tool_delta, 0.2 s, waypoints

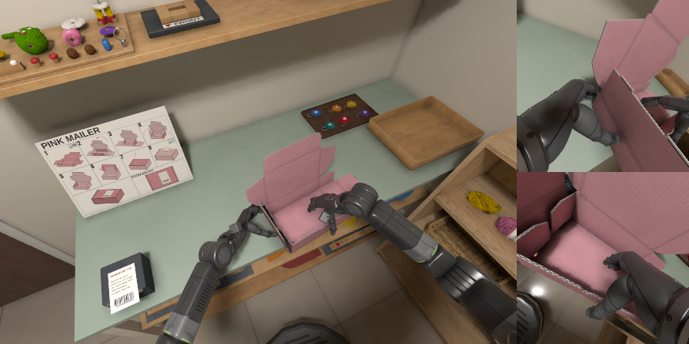R 182 791 373, 2 98 -20, -49 18 85, 96, tips 16 -9 123, 21 106 124, 4 105 125, -13 107 121, -28 104 102. L 1 764 364, 86 47 19, 26 -10 -96, 95, tips 17 6 124, 21 -103 125, 4 -104 126, -12 -105 122, -28 -103 103. Base. Camera 1640, -4 80 60, 100 4 0

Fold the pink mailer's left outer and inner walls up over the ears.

R499500505502500499500t500500500i500500500m500509499r500500500l501500499 L500500501499500499499t502500500i500499500m500500500r500500500l500500500 B500500500
